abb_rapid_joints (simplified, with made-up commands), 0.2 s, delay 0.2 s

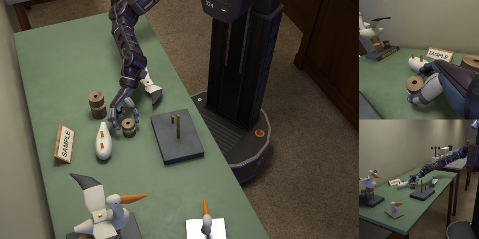R joints 53 28 -68 92 18 -51 111, 613 4 846, 29 66 -70, 91 -41 0, 51, tips 13 9 105, 20 73 106, 5 72 105, -8 34 55, -18 33 49. Torso joints 612. Base. Camera 1177 663 1875, -51 -40 -76, -62 79 0
MoveAbsJ [53.4,28.3,-68.0,92.4,18.1,-51.1,110.6], v10, fine, tool0;
g_MoveTo 51.1;
Set_thumb [12.8,8.8,104.6];
Set_index [19.9,72.9,105.6];
Set_middle [5.3,72.1,105.0];
Set_ring [-8.3,33.8,55.0];
Set_little [-17.8,33.1,49.4];
Set_torso [611.6];
Set_base [0.0,0.0,0.0];

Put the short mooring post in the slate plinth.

MoveAbsJ [53.5,27.4,-69.4,90.5,16.9,-49.8,112.0], v40, fine, tool0;
g_MoveTo 47.4;
Set_thumb [12.7,11.7,104.4];
Set_index [19.7,67.9,105.6];
Set_middle [5.3,67.6,105.0];
Set_ring [-8.2,33.8,56.0];
Set_little [-17.7,33.1,50.5];
Set_torso [612.6];
Set_base [0.1,-0.1,0.0];
